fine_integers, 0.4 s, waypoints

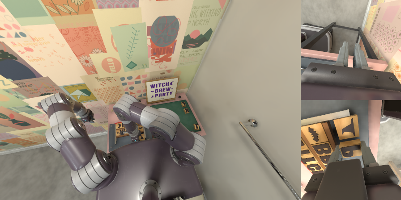R 258 56 50, 0 -1 -100, -100 -1 0, 49. L 468 409 84, 0 0 -100, 100 0 0, 17. Base. Head -12 54. Camera 14 -11 900, 57 -12 -81, -20 -98 0
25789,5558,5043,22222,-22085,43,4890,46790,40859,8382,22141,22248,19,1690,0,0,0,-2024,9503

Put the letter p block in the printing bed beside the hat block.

25811,5157,3171,22075,-22257,34,3904,46804,40829,8384,22247,22180,140,1690,61,-35,-1,-2021,9503
